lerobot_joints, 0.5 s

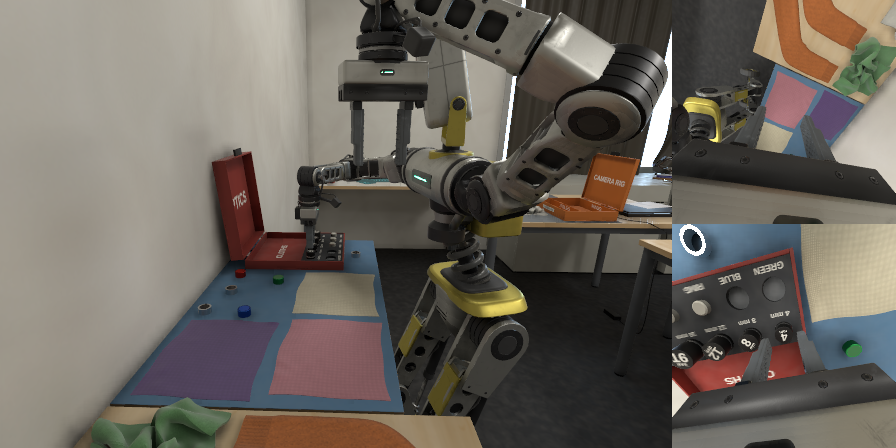R joints 69 67 -72 124 -98 93 -113, 357 -263 83, 0 0 -100, 20 98 0, 37. L joints 170 58 -132 98 130 -115 -57, 314 337 412, 0 0 -100, 100 -2 0, 50. Torso joints 418. Base. Camera 461 841 466, -16 -95 -28, -99 17 0
{"right_j1.pos": 68.5, "right_j2.pos": 66.8, "right_j3.pos": -71.7, "right_j4.pos": 123.8, "right_j5.pos": -97.9, "right_j6.pos": 93.4, "right_j7.pos": -113.1, "right_grip.pos": 34, "left_j1.pos": 169.5, "left_j2.pos": 58.0, "left_j3.pos": -131.9, "left_j4.pos": 97.8, "left_j5.pos": 130.2, "left_j6.pos": -115.1, "left_j7.pos": -57.4, "left_grip.pos": 45, "t1.pos": 417.7, "forward.pos": 0.0, "left.pos": 0.0, "turn_left.pos": 0.0}

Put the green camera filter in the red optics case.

{"right_j1.pos": 68.9, "right_j2.pos": 64.5, "right_j3.pos": -71.7, "right_j4.pos": 122.2, "right_j5.pos": -98.1, "right_j6.pos": 94.1, "right_j7.pos": -112.5, "right_grip.pos": 45, "left_j1.pos": 169.5, "left_j2.pos": 58.0, "left_j3.pos": -131.9, "left_j4.pos": 97.7, "left_j5.pos": 130.2, "left_j6.pos": -115.1, "left_j7.pos": -57.5, "left_grip.pos": 45, "t1.pos": 417.7, "forward.pos": -0.2, "left.pos": 0.0, "turn_left.pos": 0.0}
